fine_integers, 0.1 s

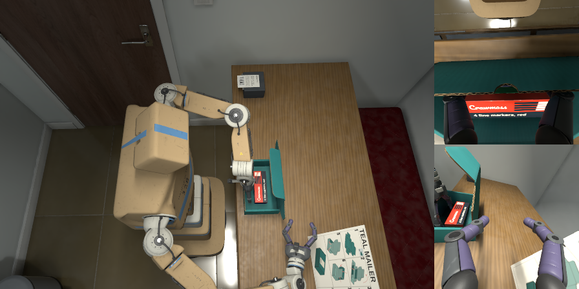R 555 -193 199, 26 94 -24, 95 -20 24, 62, tips 0 -40 146, 0 39 146. L 370 4 18, 14 0 -99, -2 100 0, 106, tips 0 61 146, 0 -61 147. Base. Camera 256 -403 1501, -2 39 -92, 100 0 -3
55549,-19303,19914,-14864,-14567,-14103,6234,0,-3995,14563,0,3899,14628,37020,386,1773,-248,30006,-30,10627,0,6139,14606,0,-6149,14650,0,0,0

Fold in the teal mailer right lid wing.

56061,-18408,15838,-16181,-13087,-12046,6504,0,-4145,14564,0,4057,14627,36970,417,896,-225,30024,59,10960,0,6096,14618,0,-6594,14640,4,3,2
